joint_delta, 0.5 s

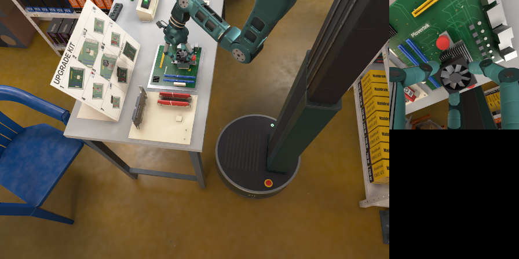R joints 30 9 103 34 -93 127, 421 -129 89, -6 3 -100, -85 -52 4, 51, tips 0 -34 151, 28 16 151, -30 18 151. Torso joints 823. Base. Camera 158 593 968, 15 -39 -91, -98 -18 -9

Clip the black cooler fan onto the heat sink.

R512472499505550456485t500532485i466481480m537473475 B500500500
